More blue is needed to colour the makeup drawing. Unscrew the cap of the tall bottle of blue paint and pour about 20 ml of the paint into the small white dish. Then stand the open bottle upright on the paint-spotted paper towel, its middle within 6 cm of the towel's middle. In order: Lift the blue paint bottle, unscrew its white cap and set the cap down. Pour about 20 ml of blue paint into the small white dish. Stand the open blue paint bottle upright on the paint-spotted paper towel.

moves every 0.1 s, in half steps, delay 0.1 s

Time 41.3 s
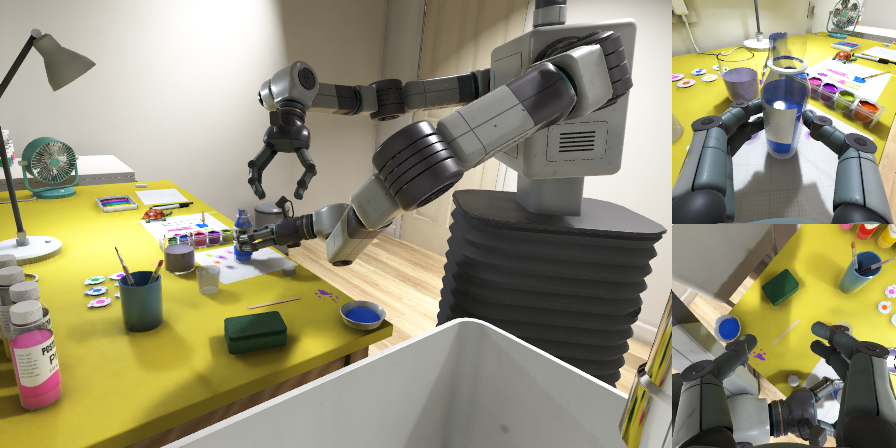C517 R477545442494585447402505518060t500461645i512538646m488538647e538501548 L452585482405528515516500599036t500527645i512474646m488474646e534521395

Lt500501500i500499500m500499500
L504496502t500501500i500499500m500499500
Lt500501500i500498500m500498500
L508494499t500504500i500495500m500495500
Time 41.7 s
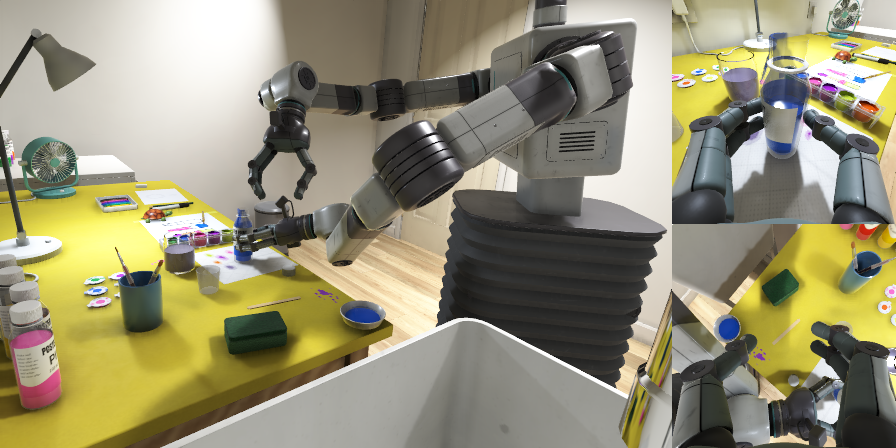C517 R477545442494585447402505518060t500461645i512538646m488538647e538501548 L452585482405528515516500599042t500530645i512472646m488471647e534521395

L514490499t500512500i500488500m500488500
L526482497t500516500i500485500m500485500
L536476496t500514500i500485500m500485500
L542464494m500491500
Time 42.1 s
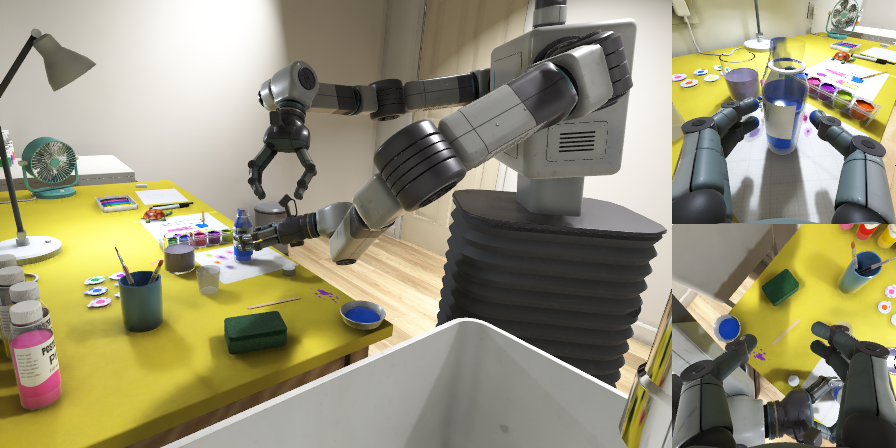C517 R477545442494585447402505518060t500461645i512538646m488538647e538501548 L455583482405528515516500599067t500543645i512459647m488459647e535520392

L546450495t500504500
L542436494
L538426496e503468470
L532424497e500468476
